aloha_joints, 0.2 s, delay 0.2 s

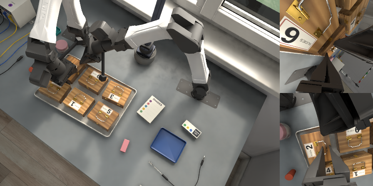R joints 11 4 120 66 81 15, 242 -225 53, -20 13 -97, 9 99 11, 18. L joints 82 27 105 -1 97 -69, 198 -216 49, 22 -72 -66, 44 -53 73, 0. Camera 597 158 913, -41 -9 -91, -43 90 10
[1.424, 0.478, 1.833, -0.017, 1.688, -1.205, 0.00, 0.192, 0.073, 2.087, 1.156, 1.406, 0.255, 0.24]

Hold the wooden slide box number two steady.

[1.424, 0.478, 1.834, -0.017, 1.688, -1.205, 0.00, 0.191, 0.074, 2.087, 1.161, 1.416, 0.256, 0.14]
